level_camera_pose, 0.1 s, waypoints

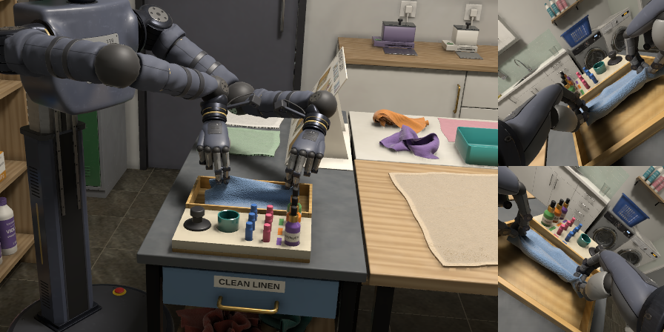R -42 617 1434, 6 99 -10, 2 -10 -99, 1, tips 13 41 123, 24 57 125, 6 57 126, -10 43 56, -22 41 51. L 128 618 1416, -18 95 -24, 22 28 93, 0, tips 20 -44 123, 24 -58 126, 6 -55 124, -10 -43 56, -22 -41 51. Base. Camera 689, 1 38 93, 100 -4 0
R490654608506599490502490401001t500500500i500500500m500500500r500500500l500500500 L532654604482595476522528593000t500500500i500500500m500500500r500500500l500500500 B500500500

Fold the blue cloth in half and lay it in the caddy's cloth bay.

R490657610506599490502490401000t505516494i497490496m500491495l501499501 L532657606482595475523529593000t497485493i498511496m500507496r500501501l501500501
